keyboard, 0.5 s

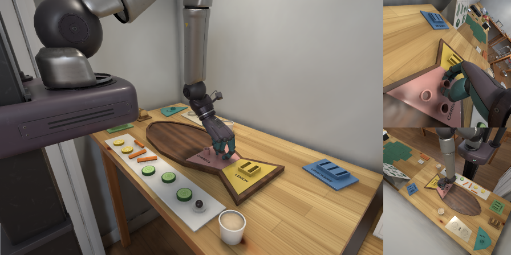R 96 377 623, -2 100 5, 73 4 -68, 16, tips 16 32 124, 24 63 125, 6 63 124, -10 43 56, -22 42 51. Base. Camera 413, -1 40 91, 100 2 0

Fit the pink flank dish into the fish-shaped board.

> r1 z5 thumb -3 -25 8 index 3 14 3 middle 1 11 3
